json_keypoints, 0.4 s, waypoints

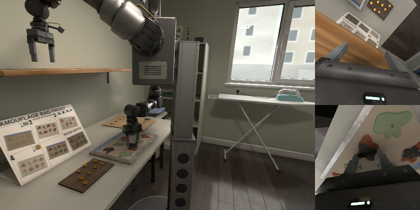R 177 -75 48, 0 0 -100, 83 56 0, 55. L 550 99 540, 0 0 -100, 0 100 0, 110. Base. Camera 14 881 524, 1 -97 -23, -100 -2 2
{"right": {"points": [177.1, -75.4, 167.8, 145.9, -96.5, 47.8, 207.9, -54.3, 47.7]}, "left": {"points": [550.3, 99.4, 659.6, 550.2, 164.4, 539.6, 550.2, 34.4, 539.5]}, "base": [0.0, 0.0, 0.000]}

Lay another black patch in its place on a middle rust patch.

{"right": {"points": [177.0, -75.8, 154.7, 141.9, -99.6, 34.7, 212.2, -51.7, 34.7]}, "left": {"points": [550.2, 99.2, 659.6, 550.1, 164.3, 539.7, 550.2, 34.3, 539.6]}}
